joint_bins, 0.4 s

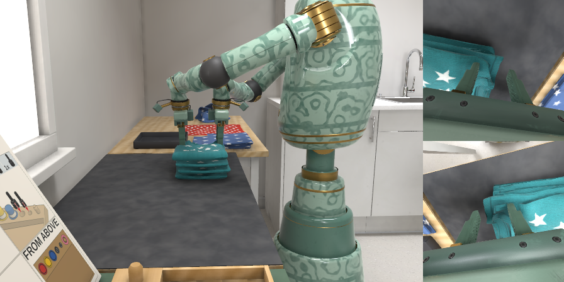R joints 47 10 -72 100 93 -140 116, 364 -17 900, 7 -12 -99, -22 97 -13, 50. L joints 69 10 -83 69 98 -91 -82, 499 10 898, -1 -14 -99, 22 -97 13, 50. Torso joints 403. Base. Camera 144 1400 1180, 17 -97 -20, -98 -17 -1

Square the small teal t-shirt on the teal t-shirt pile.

126 130 130 129 126 130 126 115 128 125 127 124 128 127 128 117 128 128 128 128
